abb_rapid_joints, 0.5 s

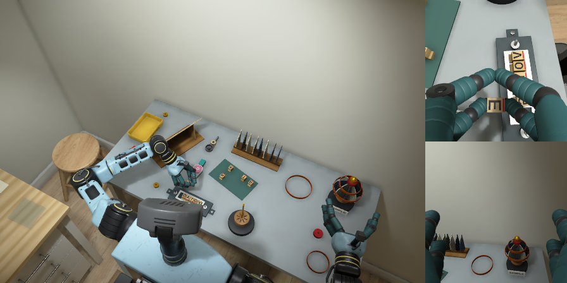R joints 19 45 60 140 -99 93 -78, 369 -389 459, 98 19 -9, 18 -98 -7, 112, tips 19 -66 131, 19 66 131, -19 66 131, -19 -66 131. L joints 34 65 -37 112 103 -76 29, 417 188 90, -3 -61 -79, -100 7 -1, 0, tips 19 5 131, 19 -8 131, -19 -16 131, -19 16 131. Torso joints 696. Base. Camera -180 -255 1366, 52 29 -80, 47 -88 -1
T_ROB_R: MoveAbsJ [18.5,45.5,60.3,139.6,-99.1,92.9,-77.7], vmax, fine, tool0;
T_ROB_R: g_MoveTo 111.7;
T_ROB_R: Set_thumb [18.6,-65.9,131.2];
T_ROB_R: Set_index [18.6,65.7,131.2];
T_ROB_R: Set_middle [-18.6,65.7,131.2];
T_ROB_R: Set_ring [-18.6,-65.7,131.2];
T_ROB_L: MoveAbsJ [33.5,65.2,-37.2,112.3,102.6,-76.3,29.3], vmax, fine, tool0;
T_ROB_L: g_MoveTo 0.0;
T_ROB_L: Set_thumb [18.6,4.7,130.8];
T_ROB_L: Set_index [18.6,-8.0,130.8];
T_ROB_L: Set_middle [-18.6,-16.1,130.9];
T_ROB_L: Set_ring [-18.6,16.3,130.8];
Set_torso [696.3];
Set_base [0.0,0.0,0.0];

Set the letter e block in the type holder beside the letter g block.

T_ROB_R: MoveAbsJ [18.5,45.5,60.2,139.6,-99.3,92.8,-77.6], vmax, fine, tool0;
T_ROB_L: MoveAbsJ [21.3,78.7,-34.2,121.2,107.4,-63.7,27.8], vmax, fine, tool0;
T_ROB_L: Set_thumb [18.6,2.7,129.8];
T_ROB_L: Set_index [18.6,-3.8,128.8];
T_ROB_L: Set_middle [-18.6,-9.8,129.3];
T_ROB_L: Set_ring [-18.6,10.0,129.2];
Set_base [0.2,0.1,0.0];
